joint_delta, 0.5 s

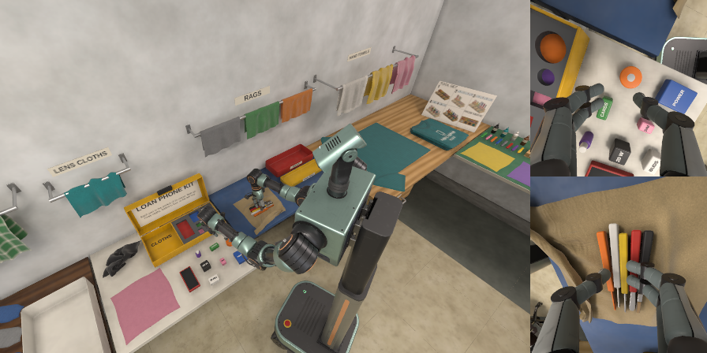R joints 28 -4 68 0 -103 27, 534 -198 812, -13 5 -99, 89 -43 -14, 21, tips 0 -20 146, 12 19 146, -12 19 146. L joints 30 -10 72 5 -102 5, 571 112 867, -1 -22 -98, -100 2 0, 40, tips 0 29 146, 12 -28 147, -12 -28 147. Torso joints 763. Base. Camera -104 659 2072, 41 -60 -69, -84 -54 -3

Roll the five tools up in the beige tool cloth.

R527507455507517498501t500500500i500501501m500501500 L501500499500500500499t500500500i500500500m500500500 B500500500
